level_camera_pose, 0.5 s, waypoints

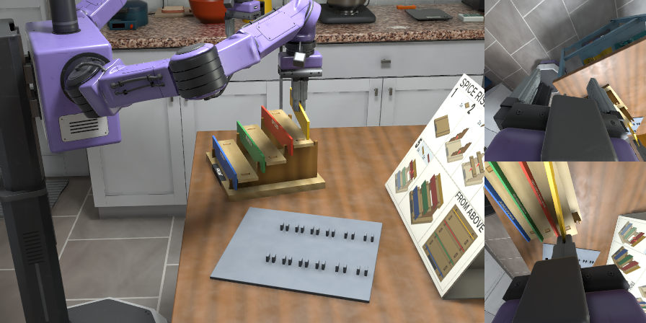R 122 482 1371, 0 100 0, 100 0 8, 4. L -5 448 1863, 0 100 0, 78 0 -63, 94. Base. Camera 689, -1 41 91, 100 2 0
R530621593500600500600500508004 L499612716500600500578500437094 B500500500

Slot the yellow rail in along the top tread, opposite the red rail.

R533629616500600500597500525000
